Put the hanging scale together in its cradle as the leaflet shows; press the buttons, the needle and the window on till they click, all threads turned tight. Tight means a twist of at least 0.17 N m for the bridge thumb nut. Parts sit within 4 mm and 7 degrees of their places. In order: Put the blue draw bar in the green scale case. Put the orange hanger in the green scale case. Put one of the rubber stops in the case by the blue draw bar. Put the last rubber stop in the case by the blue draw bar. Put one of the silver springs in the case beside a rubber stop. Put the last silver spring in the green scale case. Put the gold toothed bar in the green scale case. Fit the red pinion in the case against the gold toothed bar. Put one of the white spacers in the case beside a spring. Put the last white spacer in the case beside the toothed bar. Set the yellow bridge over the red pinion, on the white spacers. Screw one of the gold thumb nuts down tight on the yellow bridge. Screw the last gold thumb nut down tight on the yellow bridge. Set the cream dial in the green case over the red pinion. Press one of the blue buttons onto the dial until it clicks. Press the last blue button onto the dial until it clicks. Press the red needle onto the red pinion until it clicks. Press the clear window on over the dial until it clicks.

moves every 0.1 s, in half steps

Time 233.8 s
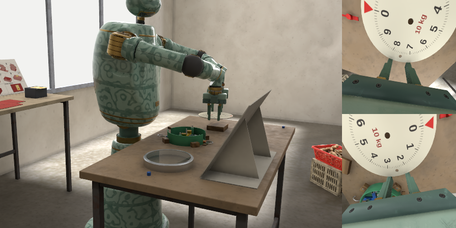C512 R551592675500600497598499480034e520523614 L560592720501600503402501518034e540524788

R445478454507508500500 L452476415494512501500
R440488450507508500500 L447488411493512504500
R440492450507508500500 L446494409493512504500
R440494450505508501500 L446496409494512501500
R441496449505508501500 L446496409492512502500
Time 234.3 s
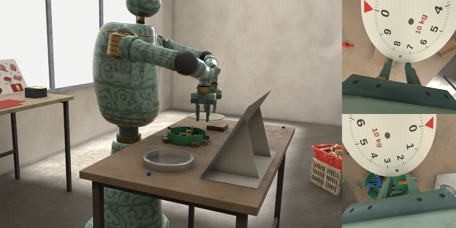C512 R537591659500600497596499473035e514519593 L550591703501600504403500525034e548524773

R441496449506508499500 L445494407492512502500
R441494449506506499500 L446494409492512502500
R443494450506506499500 L446494409492512502500
R447494455507506500500 L449494414492510502500
R450496460507506500500 L452494419492510502500
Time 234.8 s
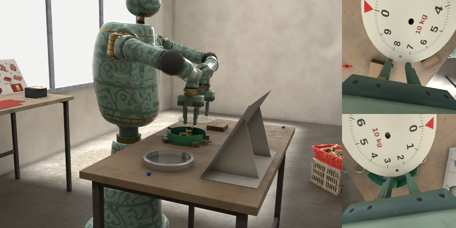C512 R522590641500600497594499465035e500518576 L538591684501600503406500533034e551525753

R456496466506504499500 L456496426492510502500
R463496473506504499500 L459496431492508502500
R469496479 L461494439492506502500e493514449
R474496483506500499500 L466494446492506502500
R479494492506500499500 L471494452
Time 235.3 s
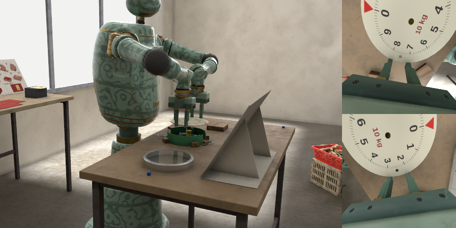C512 R511591629500600497591499459035e488517565 L530591670501600504408500539034e551527739

R485494498506500499500 L475494459492504502500
R490496503 L480494466
R495496508508498498500 L481494472
hold
hold
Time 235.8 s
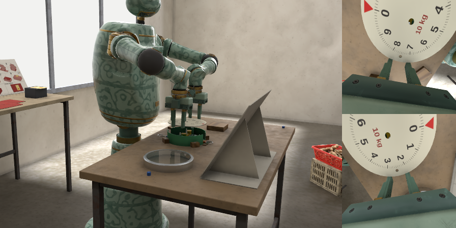C512 R509590626499600497591499458035e482517562 L528591667501600504408500540034e550527734

R504496519
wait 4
R504504514506494499500 L489502486
R502512511506492499500 L487512489492498502500
R502518511 L487518489492496502500
R502520511 L491520489
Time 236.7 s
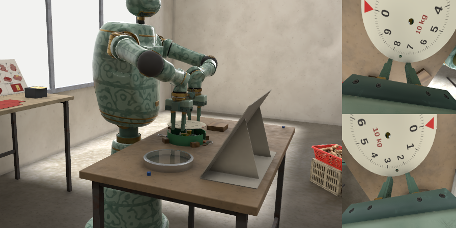C512 R509594626499600498592500460034e482518562 L527594667501600502408500538034e549529735

R502520511506496499500 L491518489
R503516512 L494514490
R503510512 L494508490
R501506513 L494506490
R501504513 L494504490
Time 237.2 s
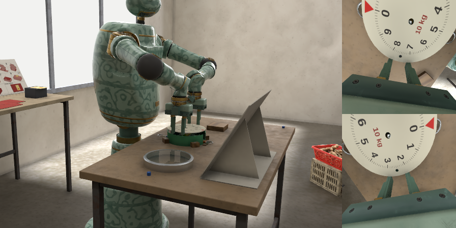C512 R509598626499600498592500460034e481521563 L527598667501600502408500538035e548532735

R503504512 L493504488
R502502511
hold
hold
R502500511 L493500492
R500504507 L494504494
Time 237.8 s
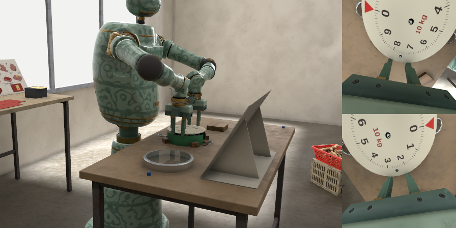C512 R509599626499600498592500460034e481522563 L527599667501600502408500538035e548533735

R497504502 L497504499
R495500499 L500500504
R493494492 L502492511
R494486490 L504484514
R496474493 L507476516500498500500
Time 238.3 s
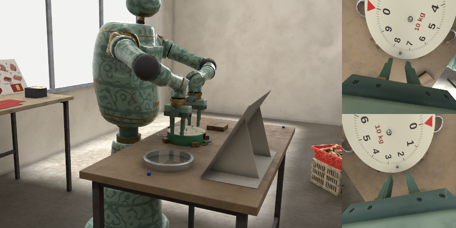C512 R508598624500600500592500461034e478521561 L528598669500600500408500538034e548533738

R499464498 L509472523500494500500
R500468500 L516474542500488500500
R498478501 L521480567501484502500e507486570
L530484589501478502500
R501496502 L536486604500474500500
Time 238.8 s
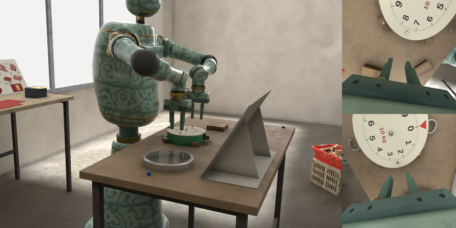C512 R508592624500600500592500461034e477517560 L532593680500600500404500529034e550528753

L538488610500472500500
L537488613500472500500
L537488608502472499500
L535490602503474501500
L531490591501478502500
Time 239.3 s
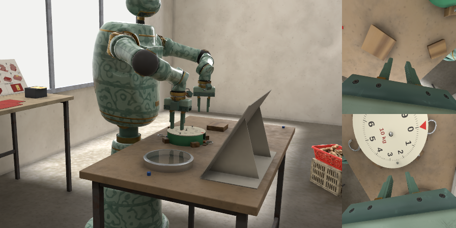C512 R508592624500600500592500461034e478517560 L542589709500600500400500504034e544522783

L527492580500480500500
L522494564502484499500
L517494548502488499500
L512496532500492500500
L506498522500494500500
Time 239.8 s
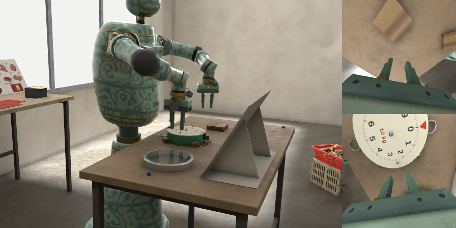C512 R508592624500600500592500461034e478517560 L549588727500600500401500488034e535518797

hold
hold
L500498500
hold
hold
B501501494
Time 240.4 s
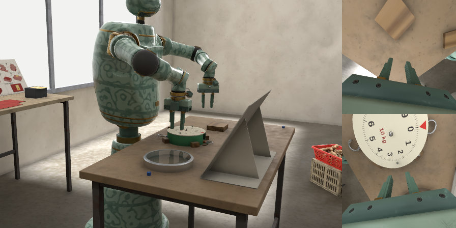C512 R508592624500600500592500461034e478517560 L549588728500600500401500487034e534518798

B502502482
B503503469
B505505457
B506506447
B507507438
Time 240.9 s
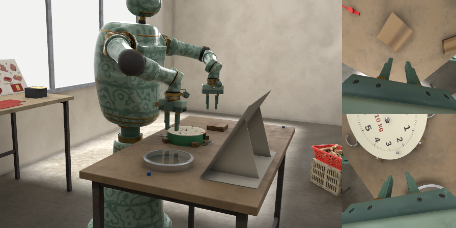C512 R501592618500600500587500450034e464517559 L555587717500600500400500500034e549518788

L500500500 B508507431
B509508426
B509508422
B509508421
B509508423
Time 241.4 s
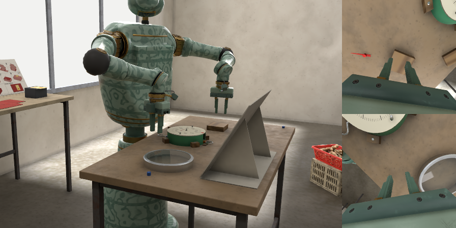C512 R485592609500600500570500429034e432517562 L563588689500600500404500527034e577518759

B509508427
B508508432
B507507440
B506506449
B505504460
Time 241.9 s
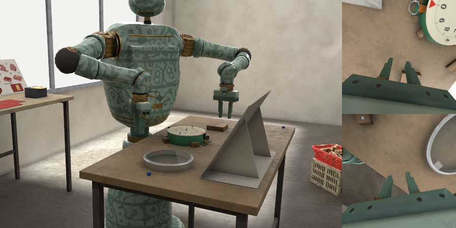C512 R468592604500600500551500414034e406517571 L564588664500600500413500549034e594518729

B503503472
B502502485
hold
hold
hold
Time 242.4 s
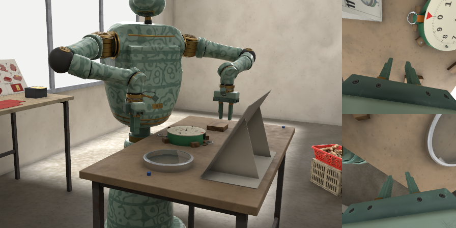C512 R465592604500600500546500411034e401517574 L563588658500600500415500553034e596518721

hold
R505500485500500500491
R511500468
R518500445
R524502423500502500500
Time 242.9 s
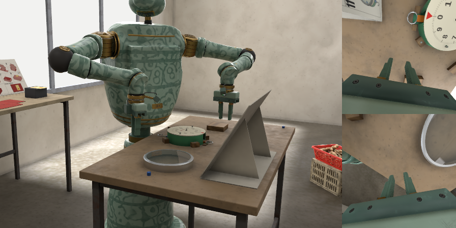C512 R467592597500600500547500411025e401517574 L563588658500600500415500553034e596518721

R530502403
R536502388
R538502380499502498500
R538502377
R538502380
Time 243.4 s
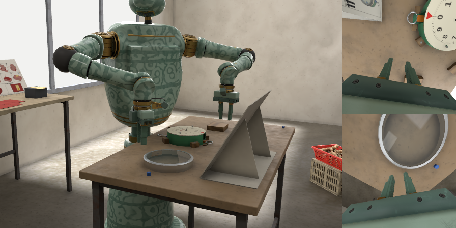C512 R476593568500600501545501411025e407517572 L563588658500600500415500553034e596518721

R538504384
R533516399497502499500
R526530419
R517542446
R508546470
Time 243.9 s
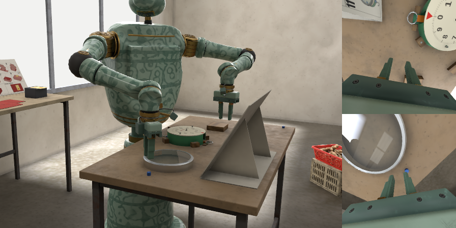C512 R484598545500600501544500410025e421522572 L563588658500600500415500553034e596518721

R502538487
R501524497
R501510502500500500500
hold
hold
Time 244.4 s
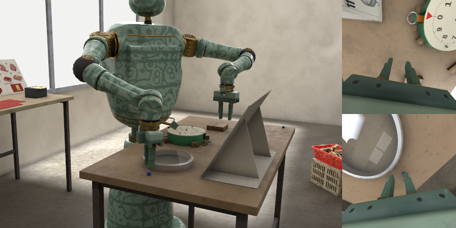C512 R485605542500600500544500410025e423525573 L563588658500600500415500553034e596518721

hold
hold
R498496489
R499494479
R499498479
R499504487
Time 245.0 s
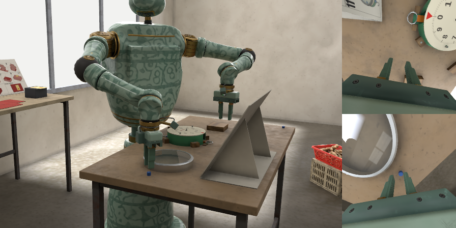C512 R485604540500600500544500410025e425525573 L563588658500600500415500553034e596518721

hold
hold
hold
hold
hold
R499512498
